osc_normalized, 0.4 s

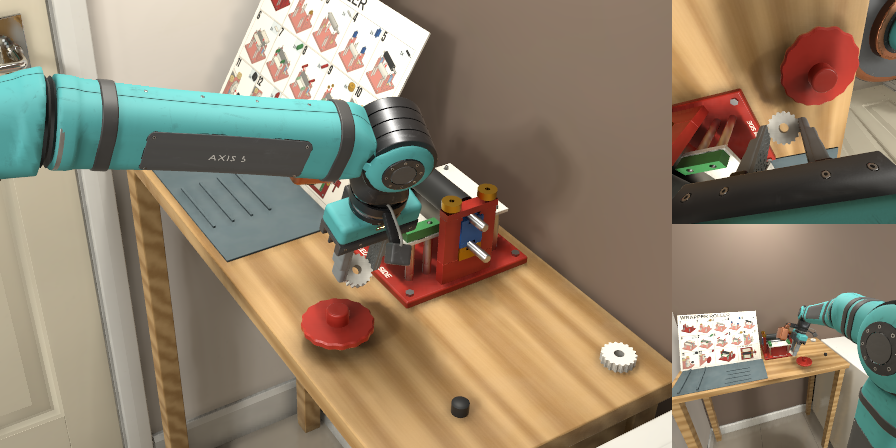R 597 -91 62, 3 32 -95, -99 11 0, 39. Base. Camera -31 -902 837, 49 66 -57, 81 -59 0

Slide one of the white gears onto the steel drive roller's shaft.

[0.338, -0.387, 0.017, 0.587, -0.071, -0.006, 0.51, 0.000, 0.000, 0.000]
